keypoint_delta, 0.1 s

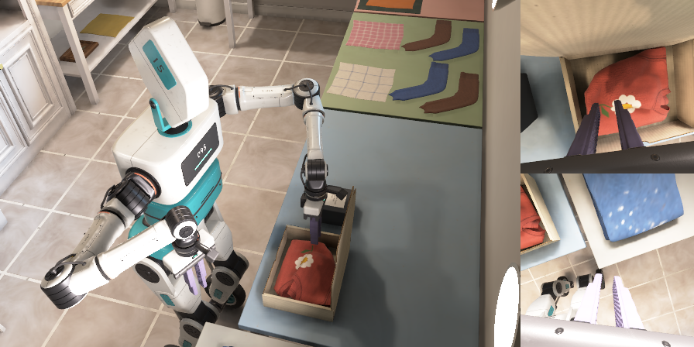R -247 1175 802, 0 100 0, -71 0 -70, 20. L 88 1339 1084, -1 99 -17, -30 -17 -94, 26. Base. Camera 1452, -5 69 72, 100 7 0

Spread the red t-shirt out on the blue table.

R500500500 L495488473505503504508500514 B500500500
